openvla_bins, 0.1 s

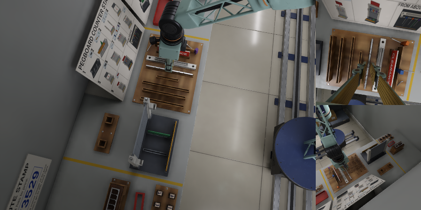R 54 -184 1152, 1 33 95, 21 -92 32, 17. Camera 1096, 0 -32 -95

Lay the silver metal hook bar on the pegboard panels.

128 128 129 128 128 128 25
